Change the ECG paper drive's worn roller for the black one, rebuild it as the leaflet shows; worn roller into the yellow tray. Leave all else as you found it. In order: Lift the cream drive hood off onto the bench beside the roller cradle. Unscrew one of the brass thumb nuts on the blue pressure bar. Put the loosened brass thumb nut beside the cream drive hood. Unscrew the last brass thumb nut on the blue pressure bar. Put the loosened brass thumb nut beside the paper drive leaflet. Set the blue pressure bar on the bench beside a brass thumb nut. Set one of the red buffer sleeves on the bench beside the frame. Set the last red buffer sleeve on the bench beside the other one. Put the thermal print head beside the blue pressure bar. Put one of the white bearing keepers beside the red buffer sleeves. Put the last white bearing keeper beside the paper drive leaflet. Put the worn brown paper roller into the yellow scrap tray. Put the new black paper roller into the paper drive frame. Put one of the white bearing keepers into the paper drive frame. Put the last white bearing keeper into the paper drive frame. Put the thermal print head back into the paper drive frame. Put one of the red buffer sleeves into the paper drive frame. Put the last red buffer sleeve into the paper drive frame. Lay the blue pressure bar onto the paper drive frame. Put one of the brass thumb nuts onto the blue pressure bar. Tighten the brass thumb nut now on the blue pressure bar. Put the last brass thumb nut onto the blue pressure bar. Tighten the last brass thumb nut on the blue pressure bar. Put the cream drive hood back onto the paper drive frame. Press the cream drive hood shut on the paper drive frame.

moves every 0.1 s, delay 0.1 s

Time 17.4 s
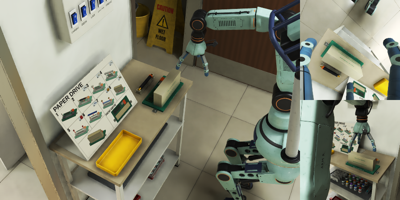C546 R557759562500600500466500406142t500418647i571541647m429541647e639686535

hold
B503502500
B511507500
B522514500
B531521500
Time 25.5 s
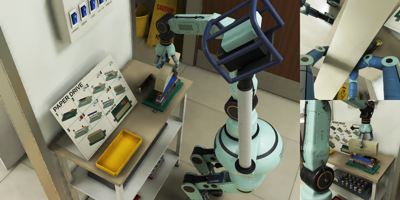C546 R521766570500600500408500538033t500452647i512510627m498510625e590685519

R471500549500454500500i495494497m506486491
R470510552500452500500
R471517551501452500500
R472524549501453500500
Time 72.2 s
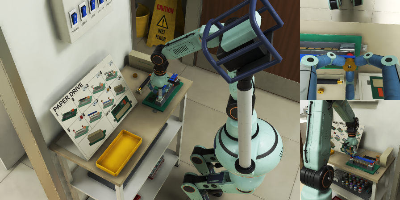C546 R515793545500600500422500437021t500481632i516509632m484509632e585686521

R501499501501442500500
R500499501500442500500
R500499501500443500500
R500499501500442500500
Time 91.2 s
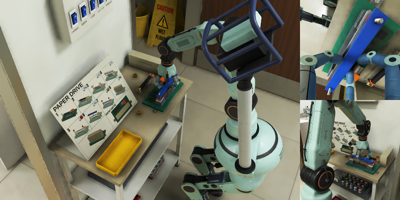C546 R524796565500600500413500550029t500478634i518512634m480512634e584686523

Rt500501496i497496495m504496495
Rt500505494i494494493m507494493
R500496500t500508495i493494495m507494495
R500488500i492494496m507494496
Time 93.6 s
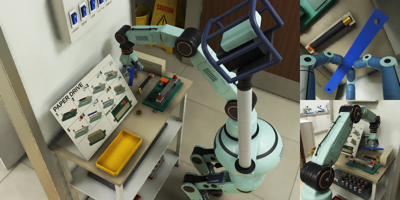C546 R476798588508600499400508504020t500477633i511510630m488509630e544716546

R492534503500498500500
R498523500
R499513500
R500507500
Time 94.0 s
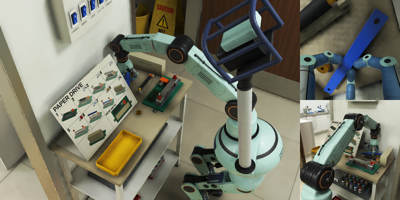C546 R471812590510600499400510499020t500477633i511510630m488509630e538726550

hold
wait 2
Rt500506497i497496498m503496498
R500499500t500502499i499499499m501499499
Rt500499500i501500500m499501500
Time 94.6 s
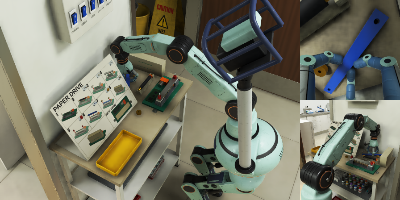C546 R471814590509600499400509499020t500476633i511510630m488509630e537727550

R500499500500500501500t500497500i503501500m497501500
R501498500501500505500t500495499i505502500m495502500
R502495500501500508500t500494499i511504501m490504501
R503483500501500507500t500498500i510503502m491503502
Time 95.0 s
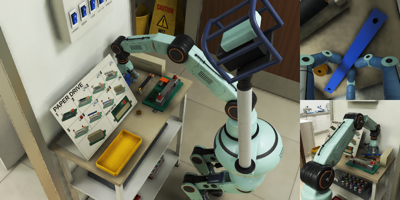C546 R471813590506600499400506499026t500473633i514511630m485511630e539724549

R506471499500501503500t500501500m494502502
R518462498500505501500t500503500
R532460497500508500500i501500501m499500501
R543463496500510499500
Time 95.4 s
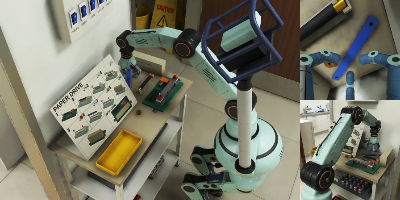C546 R475802590499600500400499502039t500471633i523514632m477514632e546714546

R550469495500512499500
R554475494500513499500
R557481494499513499500
R559486494499513499500
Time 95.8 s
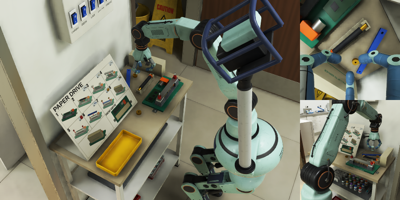C546 R496788587499600501402499519039t500473633i524514633m476514632e563698539

R558490494500514499500
R559496494500514499500
R556503494499513499500
R546512495499511498500
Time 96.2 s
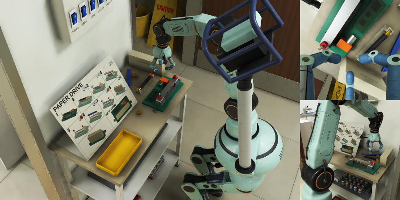C546 R521783584499600501408498539039t500473633i523514633m476514632e580688528

R532520497500508498500
R516527499
R505528500
R500522500
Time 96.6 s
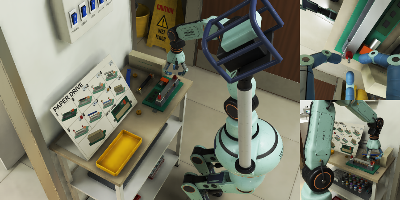C546 R536792583500600500413500550039t500473633i524514633m476514632e585686525

R500514500
R500507500
hold
hold
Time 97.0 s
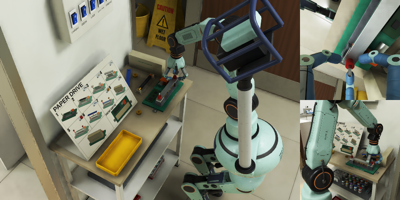C546 R536799583500600500413500550039t500473633i524514633m476514632e582687528

Rt500506500i495497500m505497500
Rt500512500i490494500m510494500
Rt500511500i490494500m510494500
Rt500509500i490494500m510494500
Rt500507500i495497500m504497500
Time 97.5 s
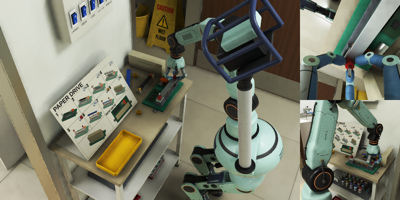C546 R536799583500600500413500550020t500483633i516509633m484509633e582687527

Rt500497500i499499500m501500500
Rt500499498i497498497m504498497
Rt500501496i493496494m507496494
R500499500t500505496i492496494m508495494
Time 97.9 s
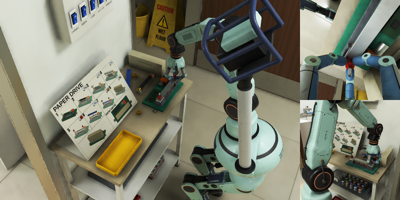C546 R536798583500600500413500550015t500484633i513507633m487508633e582687527

R500493500
R500485500t500504498
R500479500
R500476500
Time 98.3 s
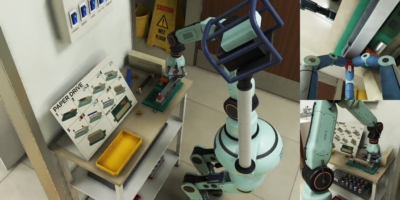C546 R536795583500600500413500550013t500484631i512506632m487507632e584687526

R499475497500502500500
R496475493500504500500
R490478478500511500500
R483483462500518500500
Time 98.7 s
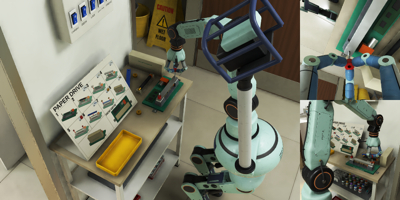C546 R536784581500600500415500552013t500484631i512506632m487507632e588685522

R479492452499522500500
R478500448499525500500
R477506447499525500500
R477510448499525501500
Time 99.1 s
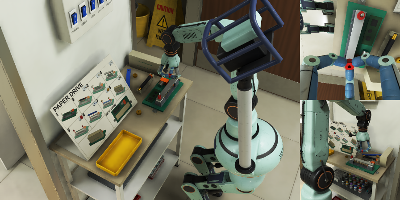C546 R527780562500600501436500577013t500484631i512506632m487507632e593684517

R478515449499525501500
R478520449499524500500
R479525452499523500500
R480530454499522501500
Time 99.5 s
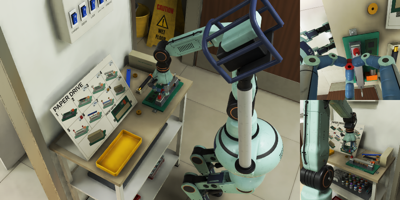C546 R517786540501600501468499595013t500484631i512506632m487507632e591684519

R483537461499519501500
R487542469499515501500
R492539482499509501500
R497534492
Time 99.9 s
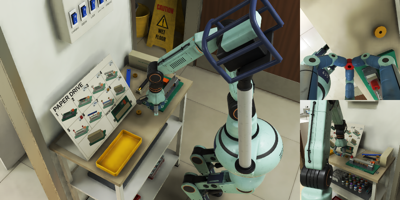C546 R509801523501600501497499600013t500484631i512506632m487507632e579688520

R500524498
R500515500
R500507500
hold
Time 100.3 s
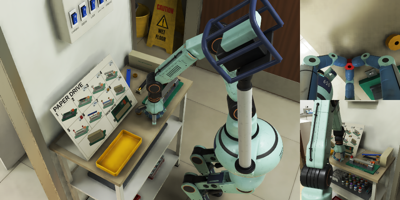C546 R508812520500600500500500600013t500484631i512506632m487507632e571690520

hold
Rt500502499i495497497m505496497
R500499500t500501500i498499499m502499499
Rt500499500i501501500m499501500
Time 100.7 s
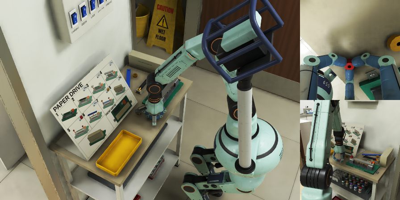C546 R508813520500600500500500600013t500484632i512506632m487506632e571690520

R500498500t500497500i503502500m497502500
R500491500t500495500i504503500m496503500
R500480501500499500500t500493500i508505500m493504500
R502467505500494500500t500496500i506504500m495503500
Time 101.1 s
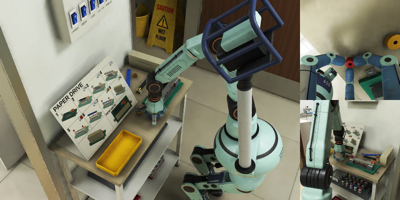C546 R508810520500600500499500600022t500480632i515508632m484509632e572690520

R503457512500487500500
R505455523500473500500t500500501
R508460533500460499500i500501501
R510472539500453499500
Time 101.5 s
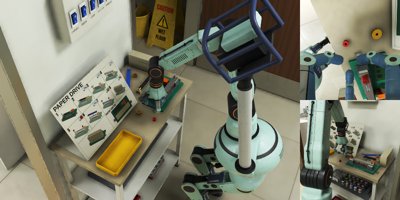C546 R510792528499600500469500595031t500477632i520511632m480511632e584686520

R510486540501453499500
R508501533501461500500
R506513525501470500500
R503523514501484499500
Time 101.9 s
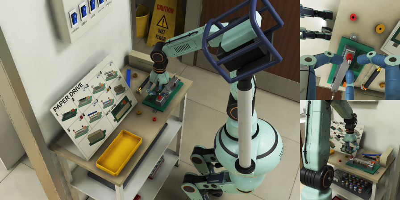C546 R514788543499600500418499558031t500477633i520512633m480511632e589685519

R501527504500495499500
R500522500
R500515500
R501507500
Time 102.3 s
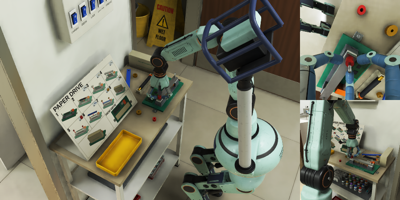C546 R515797546500600500413500550031t500477633i520512633m480511632e583686521

R500502500
hold
R500500500
Rt500506500i495497500m505498501
Rt500512500i489493500m510495501
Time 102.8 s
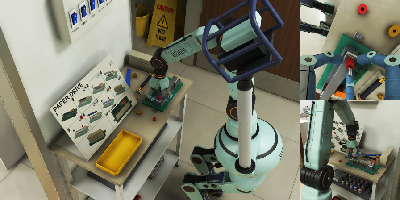C546 R515799546500600500413500550030t500477633i520512633m480511632e582687522

Rt500511500m510494500
Rt500501499i497498498m503498498
Rt500501497i496498495m504498496
Rt500504495i493496493m507497494
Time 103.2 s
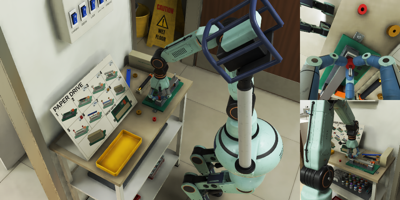C546 R515798546500600500413500550015t500485633i513508633m487507633e582687522

R500499500t500503498i496498497m504498497
R500492500t500502499
R500483500
R500477500
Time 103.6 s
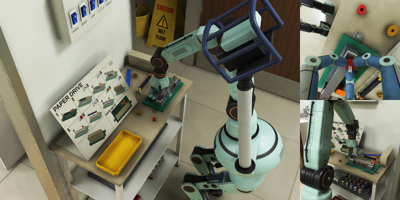C546 R515796546500600500413500550013t500486631i513507631m487507632e583686521

R499475499
R497476494
R493479485
R486491469
